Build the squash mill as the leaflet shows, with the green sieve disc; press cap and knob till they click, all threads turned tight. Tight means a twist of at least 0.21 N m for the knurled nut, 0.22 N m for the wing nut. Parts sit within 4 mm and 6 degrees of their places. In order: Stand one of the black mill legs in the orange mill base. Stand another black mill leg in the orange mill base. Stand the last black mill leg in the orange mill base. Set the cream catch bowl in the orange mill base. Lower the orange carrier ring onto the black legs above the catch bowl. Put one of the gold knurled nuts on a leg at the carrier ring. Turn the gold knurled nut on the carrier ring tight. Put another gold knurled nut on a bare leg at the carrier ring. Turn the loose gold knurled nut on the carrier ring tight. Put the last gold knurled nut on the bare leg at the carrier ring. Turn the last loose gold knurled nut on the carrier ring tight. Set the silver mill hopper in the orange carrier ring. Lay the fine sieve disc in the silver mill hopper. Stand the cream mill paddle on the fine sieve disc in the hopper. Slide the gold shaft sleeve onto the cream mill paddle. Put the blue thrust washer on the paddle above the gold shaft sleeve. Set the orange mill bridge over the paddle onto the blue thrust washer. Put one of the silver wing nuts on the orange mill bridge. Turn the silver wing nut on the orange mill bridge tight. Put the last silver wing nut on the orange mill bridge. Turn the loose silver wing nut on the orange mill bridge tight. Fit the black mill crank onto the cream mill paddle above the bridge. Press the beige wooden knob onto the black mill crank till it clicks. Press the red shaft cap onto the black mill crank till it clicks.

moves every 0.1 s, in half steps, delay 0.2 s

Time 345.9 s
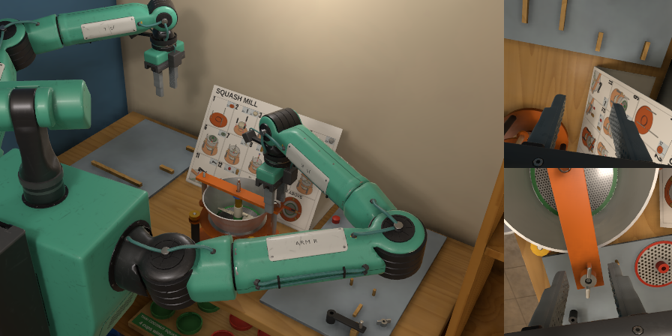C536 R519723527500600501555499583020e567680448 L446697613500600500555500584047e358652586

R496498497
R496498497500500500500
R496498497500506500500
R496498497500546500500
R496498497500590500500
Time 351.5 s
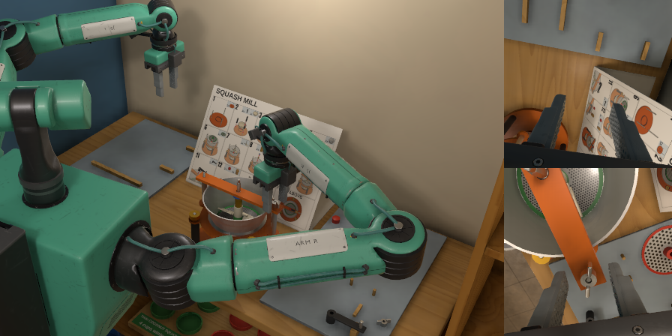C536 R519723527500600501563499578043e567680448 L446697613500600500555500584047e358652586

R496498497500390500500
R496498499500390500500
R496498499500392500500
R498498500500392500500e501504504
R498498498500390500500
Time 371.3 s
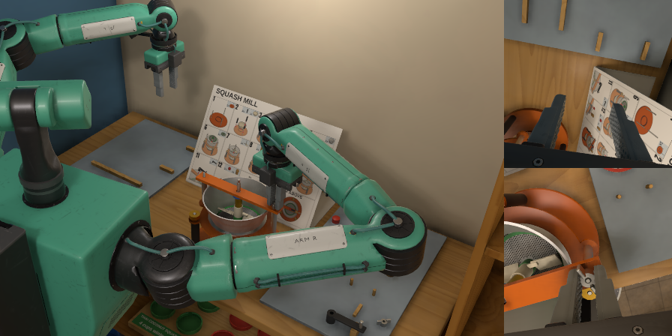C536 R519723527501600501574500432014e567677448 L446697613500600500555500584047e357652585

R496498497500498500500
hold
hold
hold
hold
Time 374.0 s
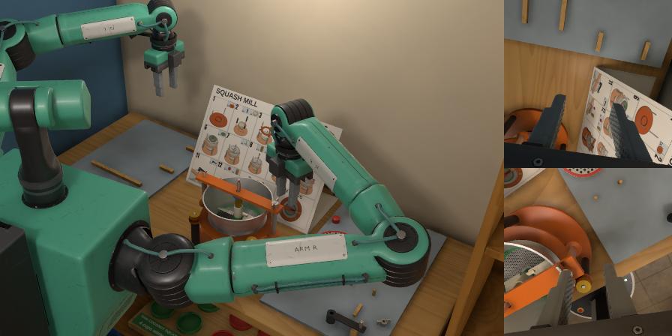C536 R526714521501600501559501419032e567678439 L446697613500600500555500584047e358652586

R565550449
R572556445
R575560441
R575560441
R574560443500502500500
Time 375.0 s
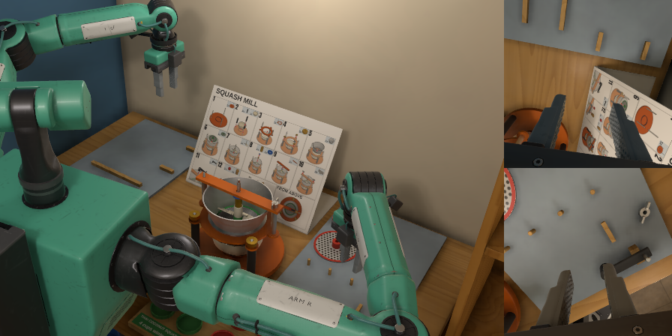C536 R565742492500600500557500418032e558694398 L446697613500600500555500584047e358652586

R560556453e485510475
R548554462e490504486
R527548477e497502495
R510534492
R498516498
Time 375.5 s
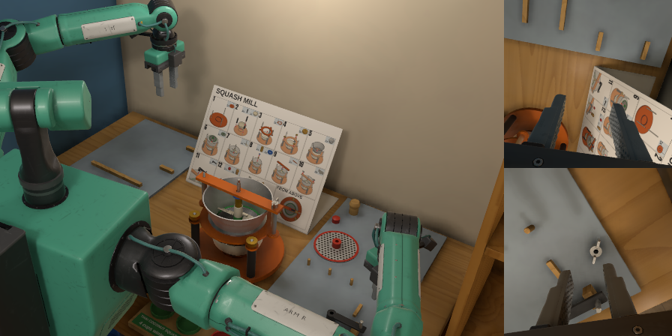C536 R581756480500600500557500418032e554697391 L447697613500600500555500584047e358652586

hold
hold
R498498500
R498500500
R498514500498498500500
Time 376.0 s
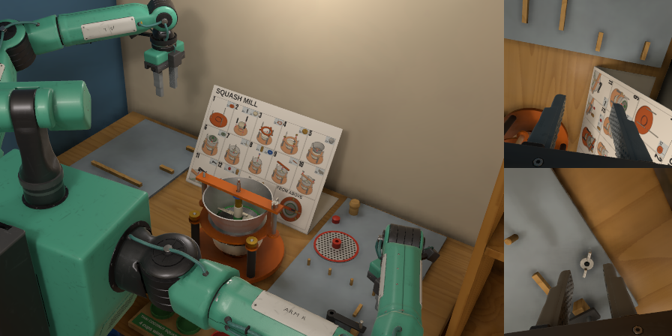C536 R582761479500600500557500418032e554697390 L446697613500600500555500584047e358652586

R498528502498496500500
R498532502500496500500
R498526500
R498518498
R496514497
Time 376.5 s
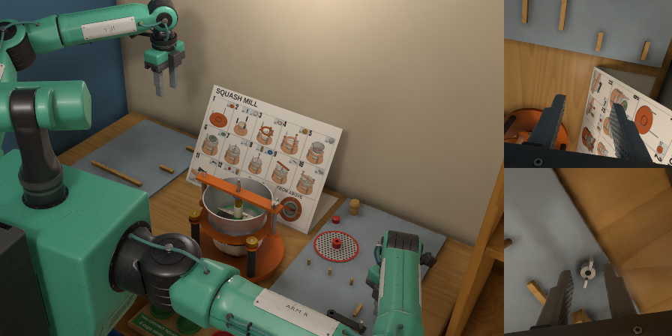C536 R582767480500600500558500419032e555696392 L446697613500600500555500584047e358652586

R496508499
hold
hold
R498496500500500500468
hold
hold
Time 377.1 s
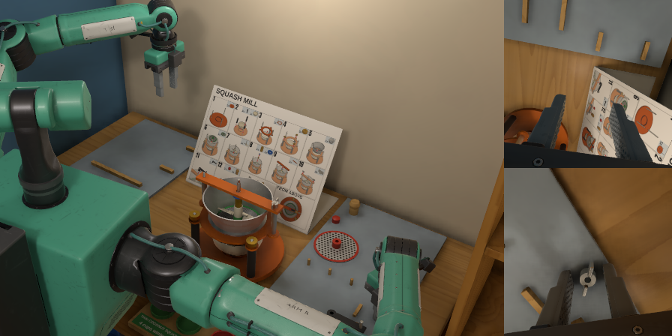C536 R582770480500600500558500419032e555696392 L446697613500600500555500584047e358652586

hold
hold
hold
R494476501
R485454503500498500500
R461436511500486500500
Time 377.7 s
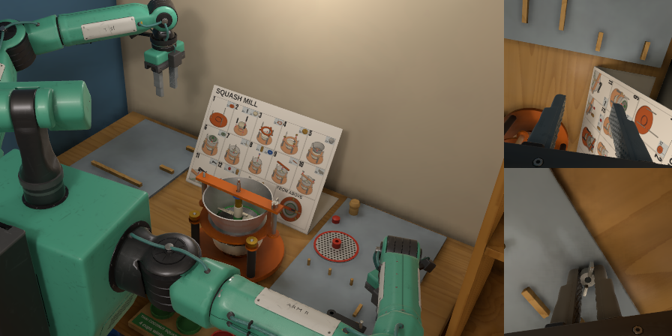C536 R582770480500600500558500419014e555696392 L446697613500600500555500584047e358652586

R435430518500472500500
R417428527500464500500
R412432532500464500500
R412436536500464500500
R411436540500462500500
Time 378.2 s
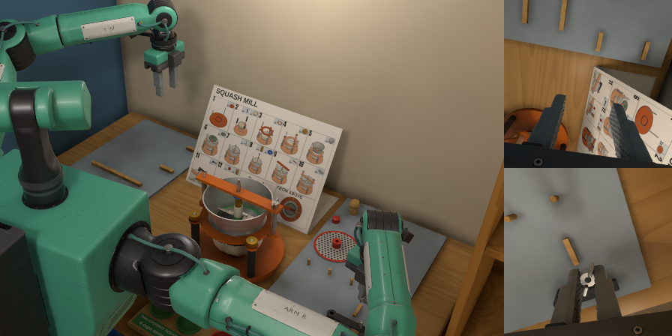C536 R569754484501600500573500432014e555696392 L446697613500600500555500584047e358652586

R411436540500464502500
R412438542500466502500
R414438543500464502500
R414436544500462500500e526472578
R416436547500464500500e524460586
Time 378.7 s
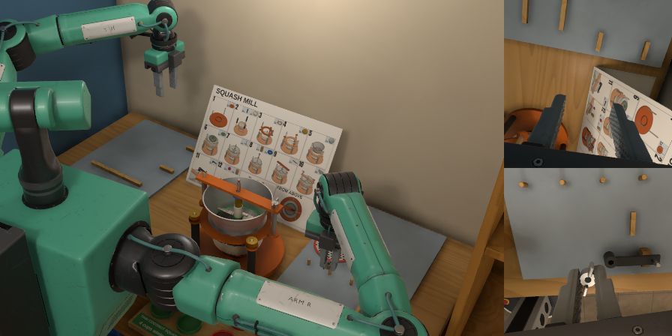C536 R546738495501600500591499459014e560693402 L446697613500600500555500584047e358652586

R415434549500466500500
R417436549500466500500
R419438548500466502500
R430446544500468502500
R441454540500472500500
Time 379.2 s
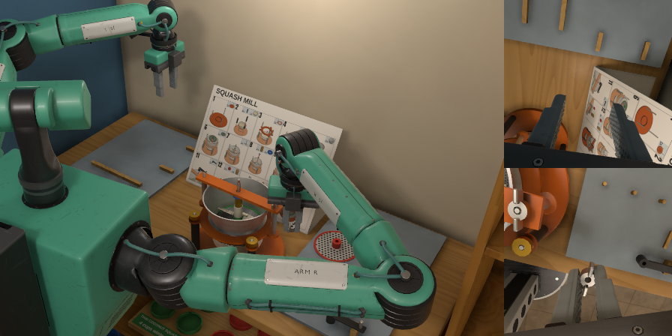C536 R526721508501600500599499490014e566684424 L446697613500600500555500584047e358652586

R448468537500474500500
R450478535500474500500
R443482542502470500500e492472574
R435482551502466500500e485466587
R430482558500468500500e479464598
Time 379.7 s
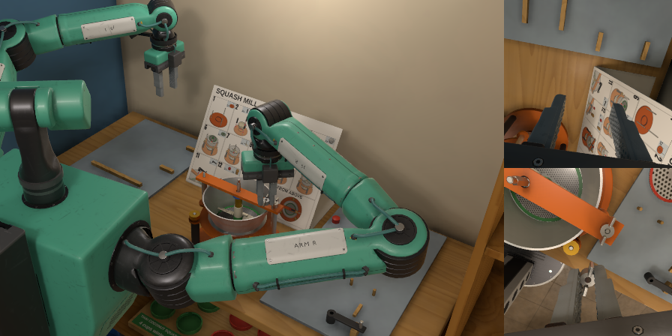C536 R512713518501600500599499515014e567675444 L446697613500600500555500584047e358652586

R429482560500472500500
R439484551500472500500
R451488541500470500500
R451488541502472500500
R443488552502472500500
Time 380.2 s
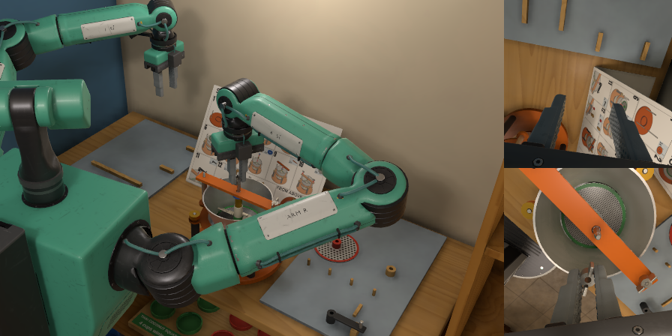C536 R495708533501600500591499542014e561667467 L446697614500600500555500584047e358652586

R436488565500468500500e457484587
R431490574500464500500e450486592
R438500569500464500500e451494582
R451510556500468500500
R472520531502482500500
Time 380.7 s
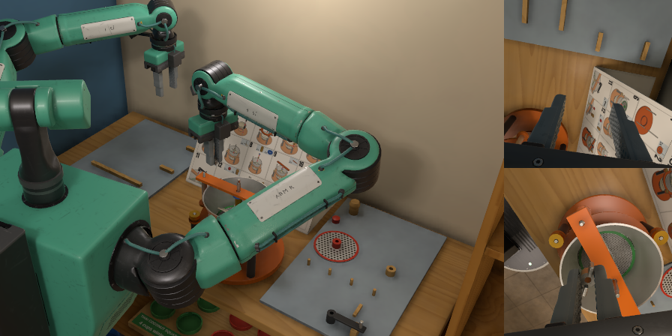C536 R480706549501600500575499566014e552663488 L446697613500600500555500584047e358652586

R488524512
R498518500
R500506498
hold
hold
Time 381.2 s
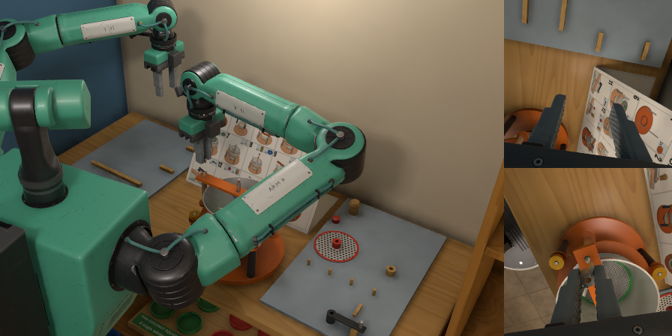C536 R475711555501600500567499574014e546665497 L446697613500600500555500584047e357652586

R499516496
R501532496
R501536496
R500528498
R498520498
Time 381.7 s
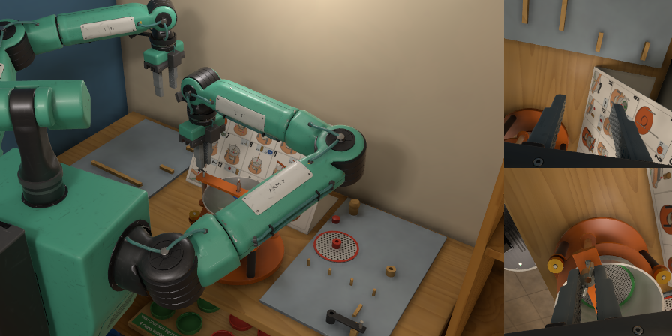C536 R475715555501600500567499574014e547667498 L446697613500600500555500584047e357652586

R498514498
R498510498
R498510498
R498510498
R498510498
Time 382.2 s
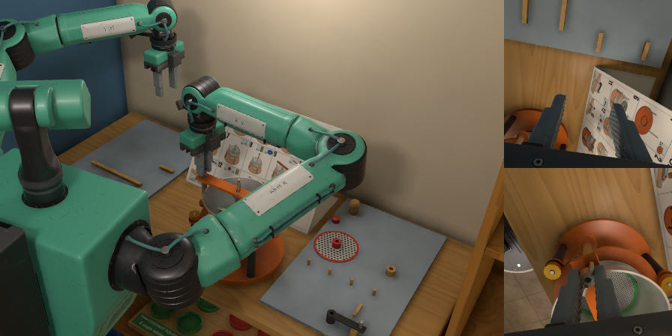C536 R475720555501600500567499574014e548669498 L446697613500600500555500584047e357652586

R500506498
hold
hold
hold
R498502498500544500500
R498502498500590500500e496482497
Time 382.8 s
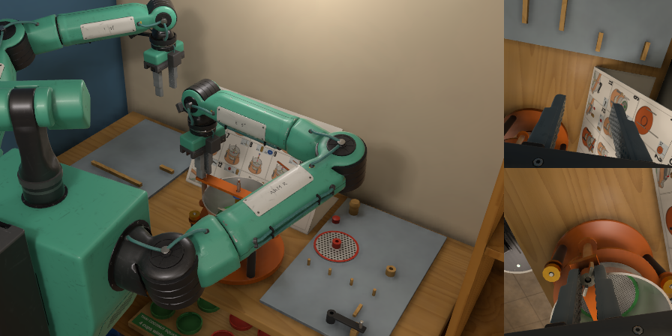C536 R475722555501600500567499574014e548670498 L446697613500600500555500584047e357652586

R498502498500612500500
R498502498500612500500
R498502498500614498500
R498502498500616498500
R498502498500614500500e493476497
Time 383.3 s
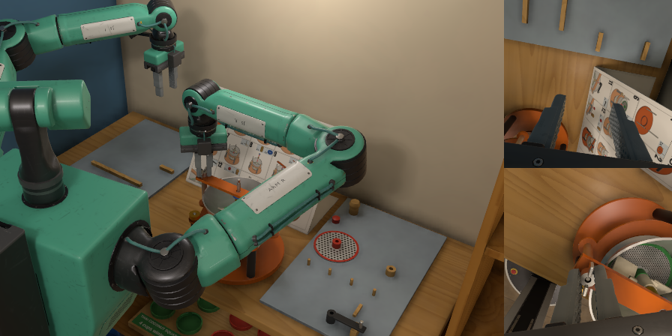C536 R475722555501600500600499494014e547666497 L446697613500600500555500584047e358652586

R498502498500614500500
R498502498500614498500
R498502498500616498500
R498502498500616498500
R498502498500612500500e490474498
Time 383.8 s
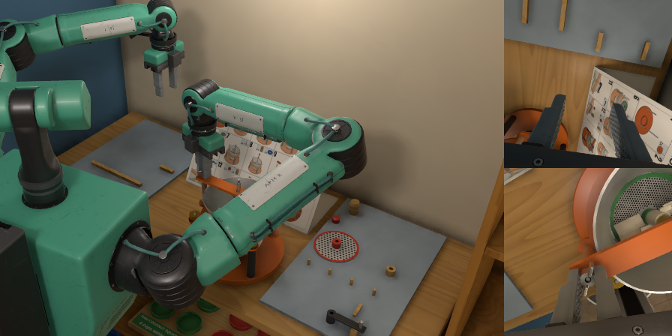C536 R475722555501600500556499417014e546661496 L446697613500600500555500584047e358652586

R498502498500614500500
R498502498500606498529
R498502498500568500500
R498502498500528500500
R500498498
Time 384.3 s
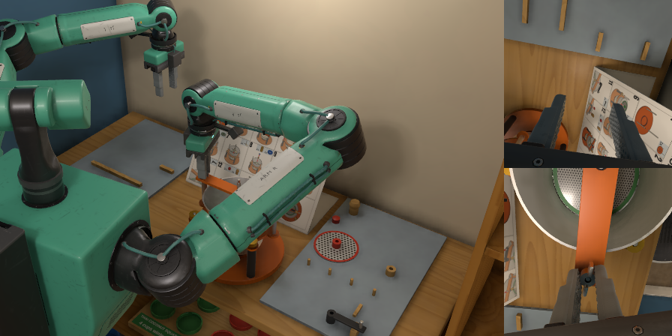C536 R475722555501600500465500406026e544654495 L446697613500600500555500584047e358652586

R500496498500492500500
R498498498500456500500
R498498498500416500500
R498500498500396500500e507524507
R500498500500392500500
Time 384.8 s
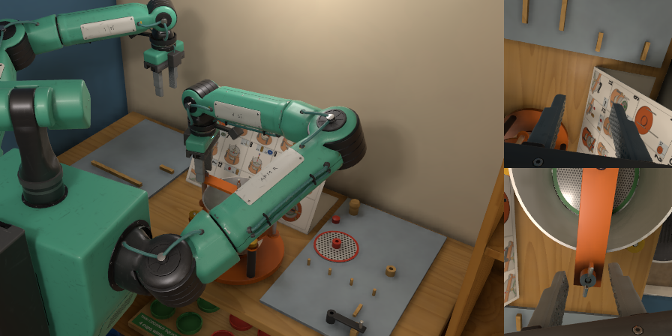C536 R475722555501600500479500402043e544654495 L446697613500600500555500584047e357652586

R498498498500392500500
R498498498500390500500
R500500498500390500500
R500498498500390500500e505526507
R498498498500390500500
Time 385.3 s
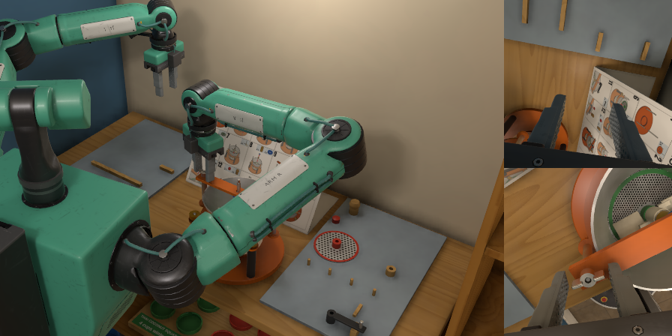C536 R475722555501600500575499434043e546662496 L446697613500600500555500584047e357652586

R498498498500390500500
R498500498498390500500e503522507
R498500498498392500500
R498498500500390502500
R498498498500392502500e503520505
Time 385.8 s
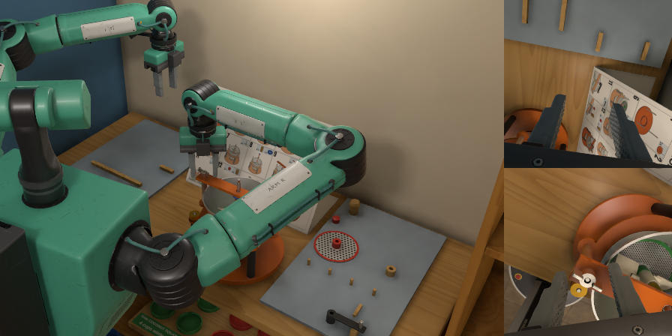C536 R475722555502600500599499517043e547667497 L446697613500600500555500584047e357652586

R500498498500392500500
R498498498500392500500
R498500498500392500500
R498500498500390500500
R498498498500390500500e501516504
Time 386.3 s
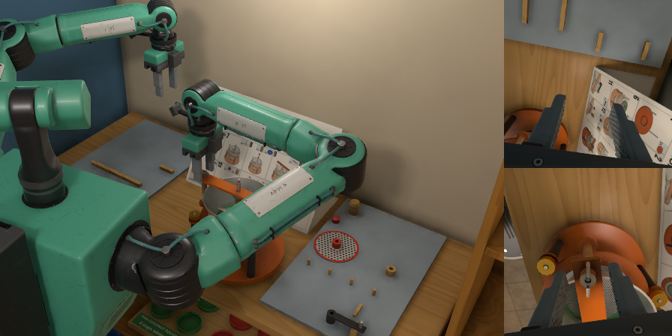C536 R475722555501600500542500591043e548672498 L446697613500600500555500584047e358652586

R498498498498392500500
R498498498498390500500
R498498498500392502500
R500500498500390502500e499516504
R500498498500392500500
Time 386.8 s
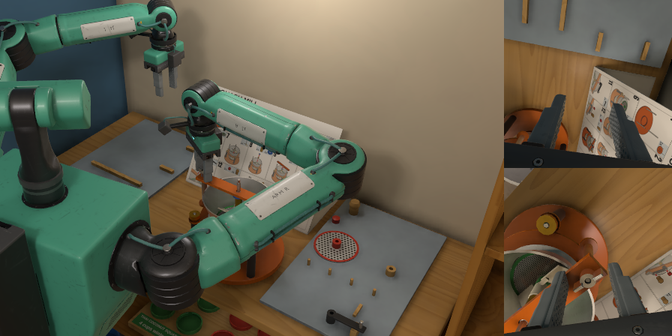C536 R475722555501600500439501580043e548678500 L446697613500600500555500584047e357652586

R498498498500392500500
R498498498500390500500
R498500498500390500500e499512504
R498500498500390500500
R498498498500392500500
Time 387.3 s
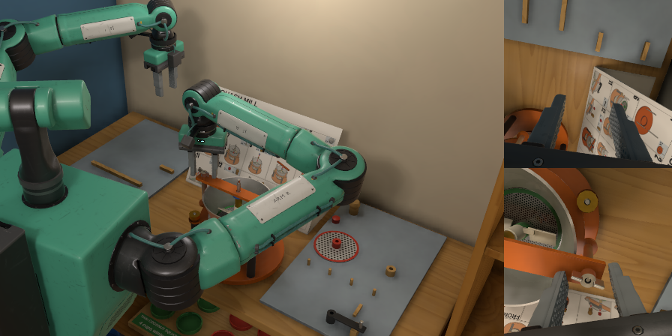C536 R475722555501600500400501494043e548681500 L446697613500600500555500584047e357652586

R498498498500398500500
R500498500500436500500
R500498500500474500500
hold
R498498498500500500460
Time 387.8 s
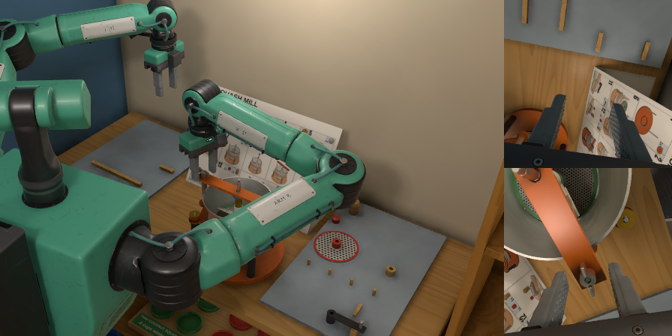C536 R475722555501600500426500433043e548684501 L446697613500600500555500584047e357652586

R498498498500500500460
R498498498500500500460
R498500498500500498480
hold
hold
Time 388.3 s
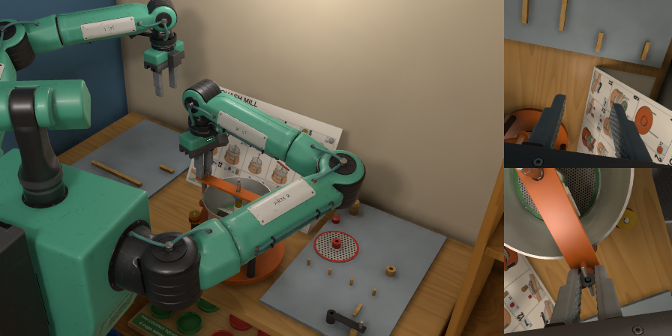C536 R475722555501600500426501432015e548684501 L446697613500600500555500584047e357652586

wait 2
R498500498500546500500
R498500498500594500500e500490498
R498500498500616500500
R498498498500618500500
R498498498500616498500e501484496
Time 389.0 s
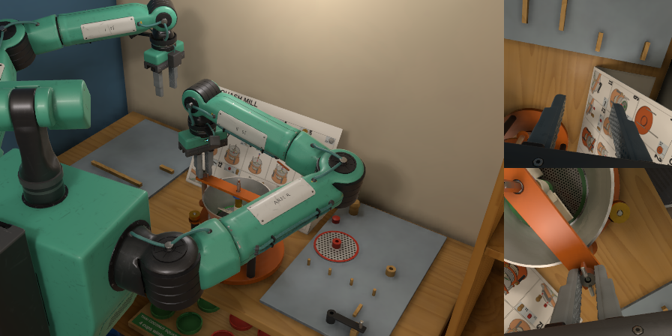C536 R475722555501600500409501458015e548683501 L446697613500600500555500584047e357652586

R498498498500616498500
R498498498500616498500
R498498498502616498500
R498498498502618498500e498482498
R498498498500616500500
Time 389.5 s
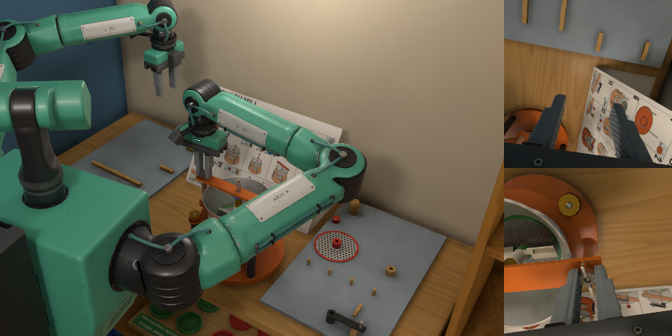C536 R476722555501600499425501566015e548678500 L446697613500600500555500584047e358652586

R498498498500618500500
R498498498500616500500e496480497
R498498498500616498500
R498498498500618498500
R498498500500618498500
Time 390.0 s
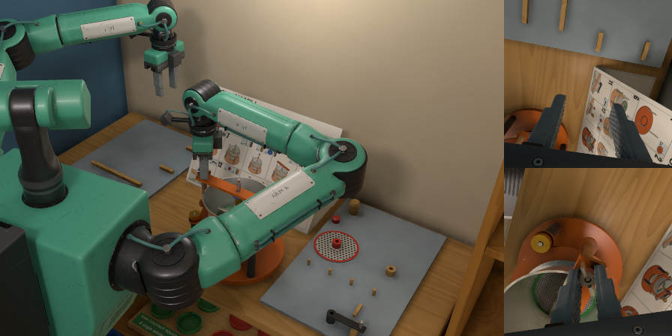C536 R476722555501600500508500600014e548674499 L446697613500600500555500584047e357652586

R498498500502616500500e496482497
R498498500502616498500
R498498500502616498500
R498498500500616498500e496480497
R498498500502616498500
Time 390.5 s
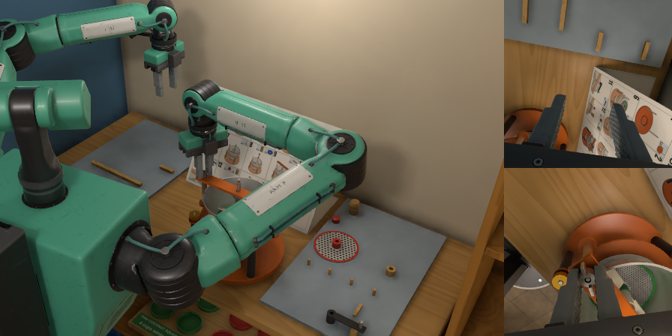C536 R475722555501600500594499533014e547668498 L446697613500600500555500584047e358652586

R498498500502618498500e495474495
R500498500500618498500
R500498500500618500500
R500498500500616498500
R500498498500616498500e491472496
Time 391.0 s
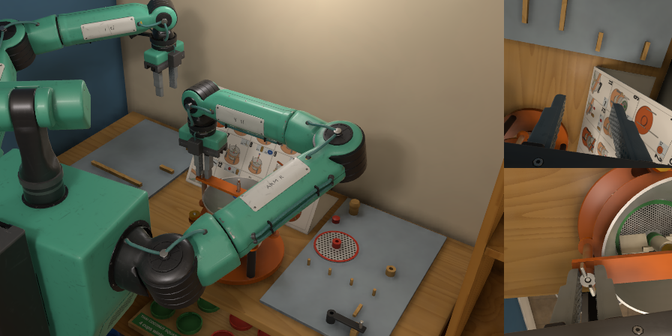C536 R475722555501600499576499435014e546662496 L446697613500600500555500584047e358652586

R500498498500618498500
R500498498500618498500
R500498498500610498529
R500498498500570498500
R498498498500528500500
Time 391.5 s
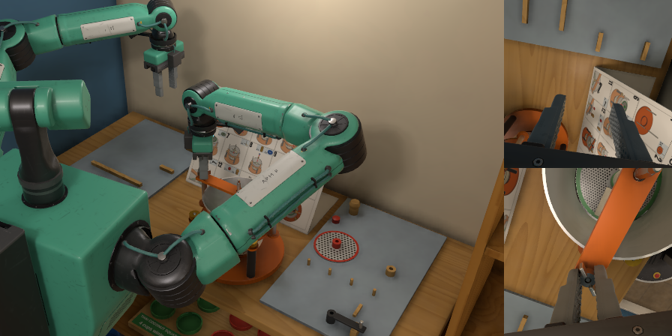C536 R475722555501600499483500401015e544655495 L446697613500600500555500584047e358652586

R498498498
R498498498500492500500
R498498498500454500500
R498498498500414500500e505518507
R500498498500392500500
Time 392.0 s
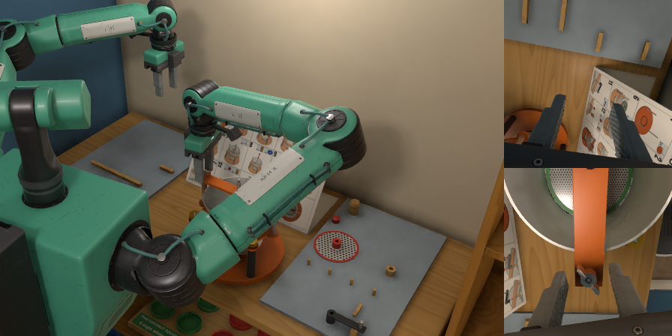C536 R475722555501600499464500407043e544654495 L446697613500600500555500584047e358652586

R498498498500386500500
R498500498500388500500
R498498498500386500500
R500498498500388500500e505522505
R500500498500386500500
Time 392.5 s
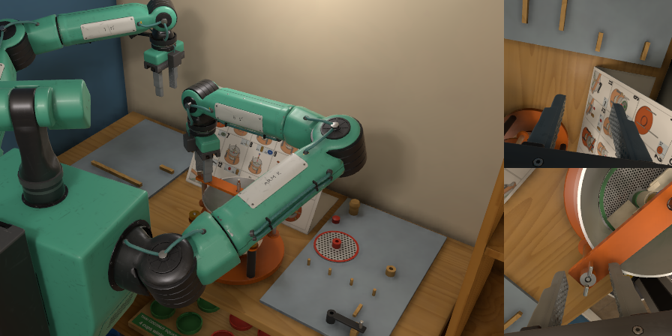C536 R475722555501600500558499419043e546662496 L446697613500600500555500584047e357652586

R498498500500388502500
R498498498500388502500
R498498498500386500500e503522507
R498500498500386500500
R498498498500388500500
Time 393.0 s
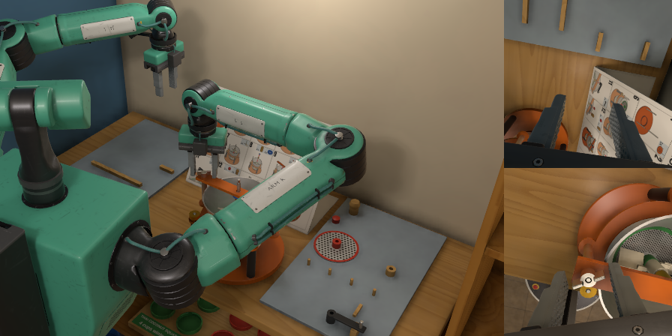C536 R475722555501600500600499497043e547667497 L446697613500600500555500584047e357652586

R498498498500388500500
R498498498500388500500e501520506
R498500498500386500500
R500500498500386500500
R500498498498392500500e501516504
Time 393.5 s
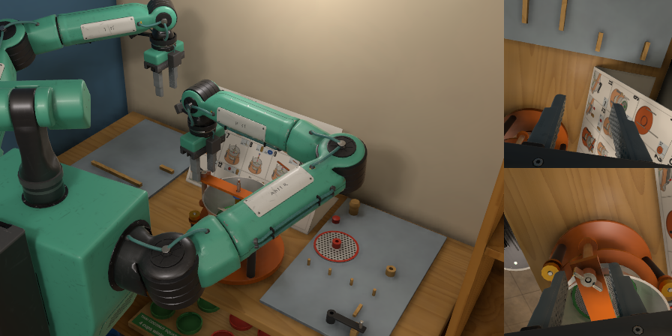C536 R475722555501600500556499583043e548672498 L446697613500600500555500584047e357652586

R498498498498432500500
R496498499500474500500
hold
hold
R500498498500500500500
